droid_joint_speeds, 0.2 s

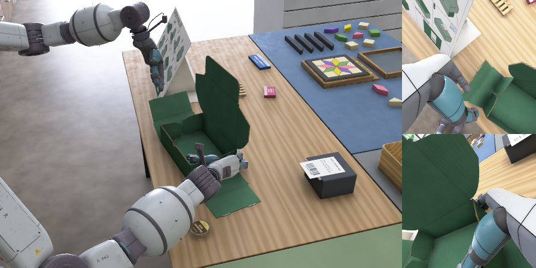R joints 40 37 -36 91 78 -31 47, 748 -101 51, 4 93 -37, 97 -13 -20, 119, tips 22 -24 146, 30 140 147, 6 140 148. L joints 61 49 -41 105 70 -95 110, 672 219 182, -13 -72 -68, -35 -61 71, 25, tips 21 -26 153, 22 -88 155, 8 -55 93. Torso joints 522. Base. Camera 302 -1141 941, 29 76 -58, 92 -38 -4

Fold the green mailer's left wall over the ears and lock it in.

[0.00, 0.00, 0.00, 0.00, 0.00, 0.00, 0.00, 0.00, 0.000, 0.000, 0.000, 0.000, 0.000, 0.000, 0.000, 0.000, 0.000, -0.24, 0.18, 0.11, -0.11, -0.01, 0.22, 0.27, 0.85, 0.003, -0.027, -0.002, 0.005, 0.025, -0.005, 0.000, 0.000, 0.000, 0.000, 0.000, 0.000, 0.00]
